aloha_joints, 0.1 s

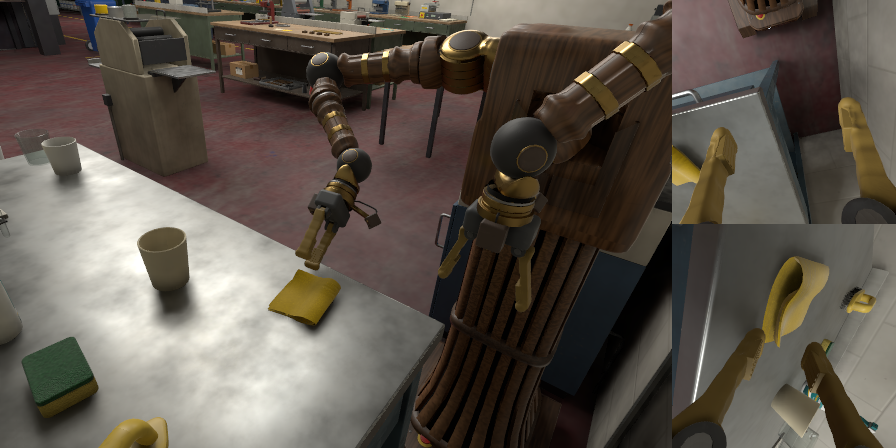R joints 60 77 85 127 -1 44 -3, 466 -311 895, 81 12 -58, 57 8 82, 38. L joints 129 -10 37 95 -34 -43 58, 430 -11 964, -1 0 -100, 0 100 0, 100. Torso joints 431. Camera 934 76 1335, -70 -49 -52, -60 80 4
[2.260, -0.170, 0.644, 1.650, -0.600, -0.749, 1.016, 1.00, 1.051, 1.338, 1.480, 2.220, -0.014, 0.762, -0.055, 0.38, 0.431]

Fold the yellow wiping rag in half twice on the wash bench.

[2.260, -0.170, 0.643, 1.651, -0.601, -0.748, 1.016, 1.00, 1.294, 1.441, 1.489, 2.351, 0.557, 0.882, -0.421, 0.78, 0.431]
